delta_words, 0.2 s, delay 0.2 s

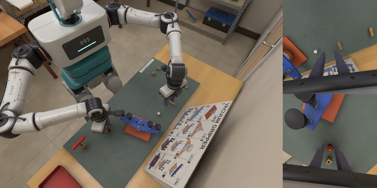R -192 818 280, 0 100 0, -14 0 -99, 36. L 138 765 411, 0 100 0, 80 0 60, 32. Base. Camera 863, -1 86 52, 100 2 0

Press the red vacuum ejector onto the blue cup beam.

R down 9 B500500500
